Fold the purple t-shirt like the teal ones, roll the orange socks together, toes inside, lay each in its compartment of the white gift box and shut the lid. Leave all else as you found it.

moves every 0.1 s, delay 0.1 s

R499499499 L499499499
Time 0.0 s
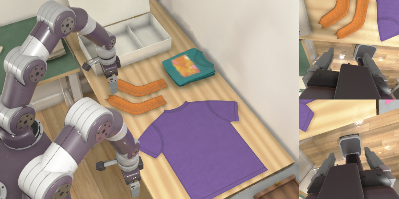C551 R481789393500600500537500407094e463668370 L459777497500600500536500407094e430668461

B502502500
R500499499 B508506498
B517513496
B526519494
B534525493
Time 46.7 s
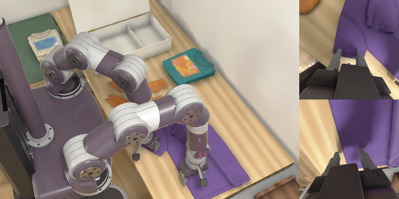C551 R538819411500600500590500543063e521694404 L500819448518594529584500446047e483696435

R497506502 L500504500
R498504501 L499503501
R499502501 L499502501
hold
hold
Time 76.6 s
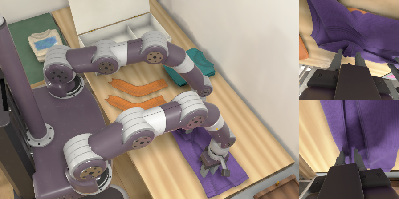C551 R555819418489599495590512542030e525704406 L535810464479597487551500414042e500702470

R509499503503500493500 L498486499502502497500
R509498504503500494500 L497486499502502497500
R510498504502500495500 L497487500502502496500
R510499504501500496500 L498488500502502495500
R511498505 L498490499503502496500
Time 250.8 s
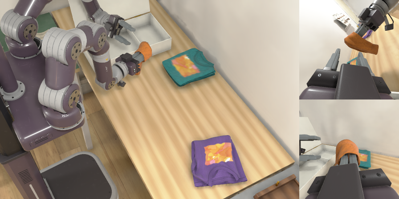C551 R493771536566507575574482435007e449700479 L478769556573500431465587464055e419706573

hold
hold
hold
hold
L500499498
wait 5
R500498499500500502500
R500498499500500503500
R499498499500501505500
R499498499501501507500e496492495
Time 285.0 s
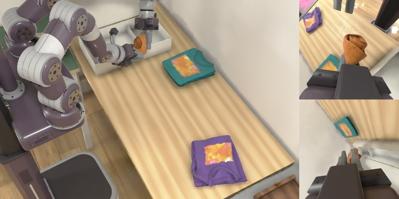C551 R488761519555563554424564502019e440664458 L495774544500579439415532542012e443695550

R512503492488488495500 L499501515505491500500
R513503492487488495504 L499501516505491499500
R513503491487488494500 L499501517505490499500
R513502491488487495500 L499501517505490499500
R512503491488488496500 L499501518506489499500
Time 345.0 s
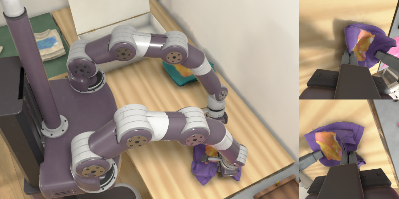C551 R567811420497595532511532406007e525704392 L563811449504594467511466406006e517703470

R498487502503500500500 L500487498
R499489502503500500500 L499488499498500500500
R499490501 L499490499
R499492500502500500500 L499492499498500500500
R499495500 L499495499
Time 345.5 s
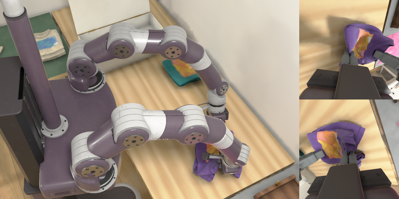C551 R567806421496593536511536408007e524700391 L563806448504593464511463408006e516699471

L499497500
R499498500
hold
hold
hold
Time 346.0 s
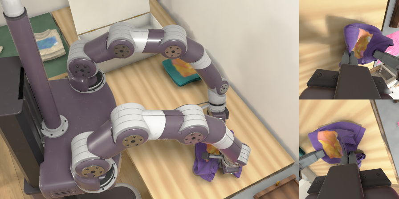C551 R566805420496593537511537408007e524699390 L563805448504593463511462408006e516698471

hold
hold
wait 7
R499498500 L499498500
R499497501 L499497500
R499495501 L499495499499500499500
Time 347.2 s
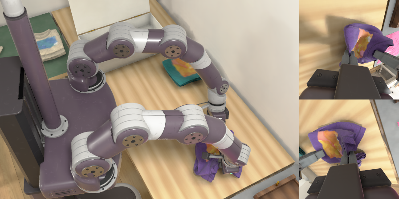C551 R566805420496593537511537408007e524699390 L563805448504593463511462408006e516698471

R499493501499500500500 L499493499498500499500
R499491501 L499492499498500500500
R499490502498500500500 L499491499498500500500
R499489502498500500500 L499489499497500500500
R499488502498500500500 L499488499497500500500
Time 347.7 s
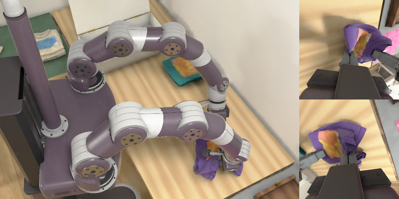C551 R566801421496594535511535407007e523696391 L563801447505592460510460409006e515696472

R498488502498500500500 L499488498497500500500
R498488502498500500500 L499487498497500499500
R499487502498500500500 L499486498497500499500
R499487501498500500500 L499487498497500500500
R499487502498500500500 L499488498497500500500
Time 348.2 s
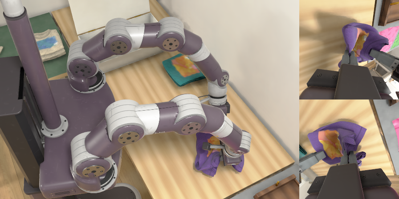C551 R566795422496595532511532406007e521691393 L563795447505589455510455411006e514692473

R499487502498500500500 L499488498497500500500
R498489502498500500500 L499489498497500500500
R499490501 L500489498
R499491501499500500500 L499491499498500500500
R499492501499500500500 L499493499
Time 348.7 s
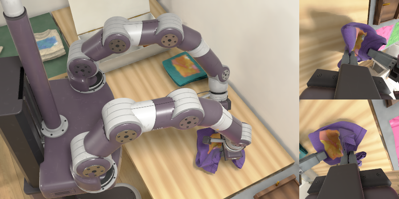C551 R566789423497596529511529405007e519686394 L563789446505587451510451413006e512688474

R499494501 L499495499
R499496501 L499496499499500499500
hold
hold
hold
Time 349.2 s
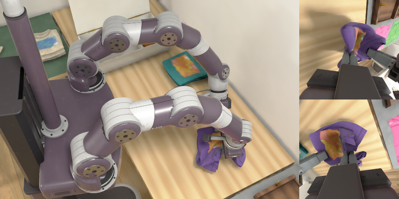C551 R566788423496596528511528405007e519685394 L563787445506587450510450414006e512687474

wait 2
R499498499
R498498499499499499500 L498498500500499500500
R497498499499498499500 L497498500500498500500
R497497500500497500500 L495497499500497500500
R497496500500496500500 L494497499500496500500
R497496499500495500500 L493496499500495500500
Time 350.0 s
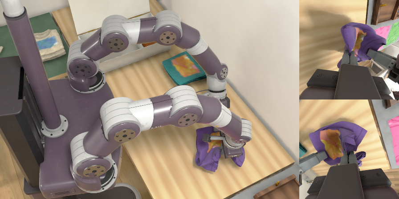C551 R565787423496596527514528405007e519684394 L562787445507587451513450414006e511686474

R496496499499494500500 L491496498500494500500
R496495499499494500500 L491495498500494500500
R496495499500493500500 L490495498500493500500
R495495499500492500500 L489494498500493500500
R495494499499492500500 L489494497500492500500
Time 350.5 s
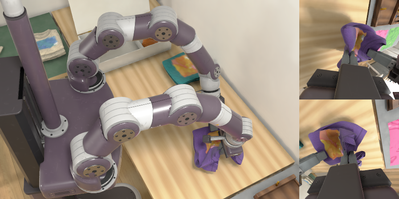C551 R564785423493596526525527407007e518683394 L558785445513587452523450416006e508681473

R495494499499492500500 L488494497500492501500
R495494499500491500500 L488494497501491501500
R494494499500490500500 L488494497501491500500
R494494499499491500500 L487494497500491500500
R494494500499491500500 L487494497500491501500
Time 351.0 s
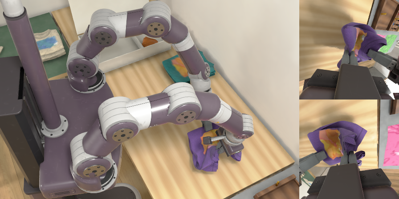C551 R562782422489597523540526412007e517682394 L552782443520587456536451420006e502675471

R494494500499490499500 L487494497500490501500
R494493499500490499500 L487494496500490500500
R494493499500491500500 L487493495501491500500
R494494500499491500500 L488493495501491500500
R495494500499491500500 L488494496500491501500
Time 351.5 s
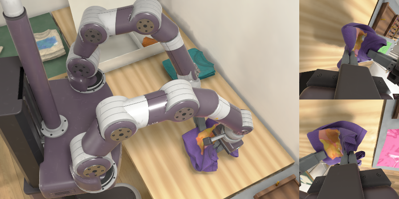C551 R559779422486597520555525420007e516679395 L546779441527588460549452428006e495670468

R495494500500491500500 L489495497500491501500
R495494501500491499500 L489495497500492500500
R495495501499492499500 L489495496500492500500
R495495501499493500500 L490495496500493500500
R495495500500493500500 L491495497501494501500
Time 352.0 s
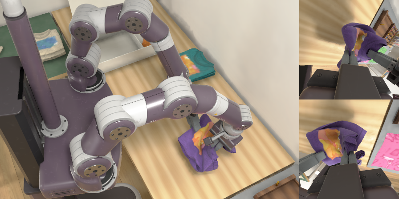C551 R557777422484597517567523429007e515678396 L541777439533588465560452436006e488667465

R496495500500494500500 L492496497501494501500
R496496500500495500500 L493496497500494500500
R496497500500496499500e500496502 L493497498500496500500
R497497500500497499500 L495497499500497500500
R498497501500498500500 L497498499500497500500
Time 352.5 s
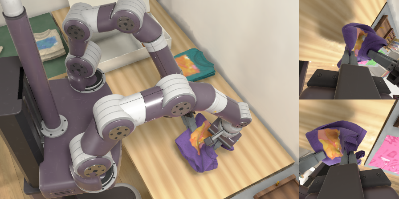C551 R555775422483597515573523436007e514676396 L537775438535588469566453441006e483664463

R498499500500498500500 L497499499
L498499499
hold
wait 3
B500500501
B501502506
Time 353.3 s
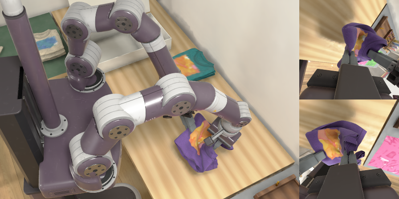C551 R555775422483597515575523437007e514675397 L537775437536588470567453443006e482664463

B502505514
B504509522
B506512531
B507515540
R499499502 B508518548
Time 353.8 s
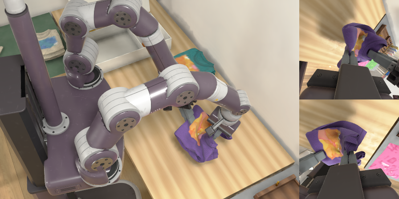C551 R556775436482597514579523443007e516676405 L537775449538588473572453448006e480664469

B509521555
B510524562
B510526568
B511528573
B512530577
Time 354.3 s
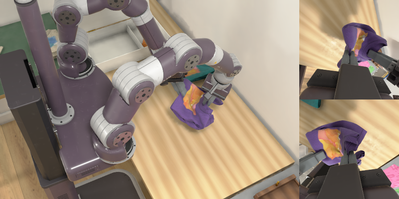C551 R551775480479597509591523465006e520675443 L529775488544588483582453468006e468664495

B512531580
B512532583
B513532584
B513532584
B513532584
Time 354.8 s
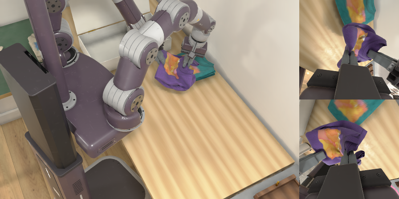C551 R533775526478597502597523491006e515675477 L510775528547588495588453491006e452664515

B512532583
B512531579
B512530576
B511528572
B510525566
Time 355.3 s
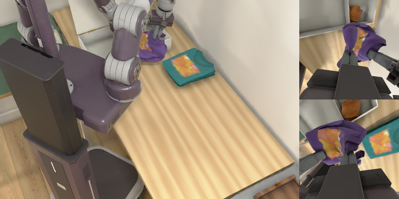C551 R501775567478597496596522519006e498675516 L478775563546588509587453517006e426664534

R500499498500500500490 B509523561
B509521555
B508518547
B507515539
B505512531
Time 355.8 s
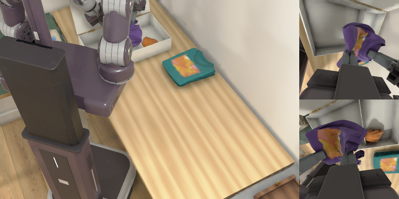C551 R472775590479597491590522538005e478675540 L451775580543588518581453534006e405664542

B503508522
B502505513
hold
R501499499
hold
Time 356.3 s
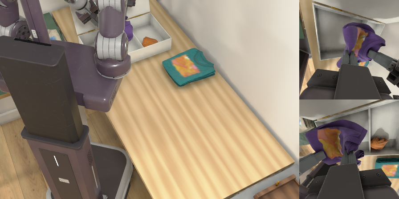C551 R463775595480597490587522543005e471675547 L442775584542588521579453539006e397664544

hold
hold
hold
hold
hold
hold
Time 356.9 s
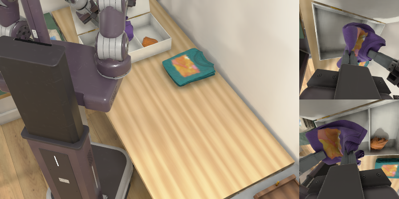C551 R464775595480597490587523543005e471676547 L443775584542588521579453539006e397664544

hold
R499501499 L499501499
R498503499 L498503500
R497505500 L497506501500499500500
R497508501e500505507 L496508500
R496511502500499501500e500507509 L496510500500499501500
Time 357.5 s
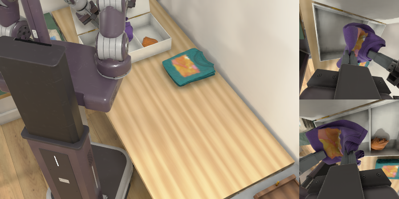C551 R463777595480597490587523543005e470677548 L442778585542588521579453539006e397667545

R496512502e500508509 L496512500499499501500
R496513501500499501500 L496514501499499501500
R497513501 L496513501500499501500
R497513500500499500500 L496513500500499501500
R498512500 L497512499500499501500
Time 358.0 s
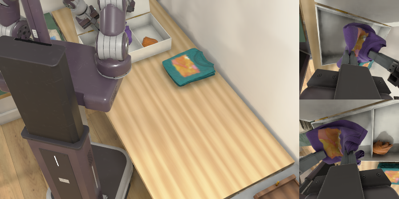C551 R461785596479597489586524544005e470682552 L440785586540589520580455541006e398672547

R499512500 L498512499499499501500
R500512499 L499511499499500502500
R500512499 L499512499
R501512500 L499512498500500501500
R501512499 L499512498499499502500
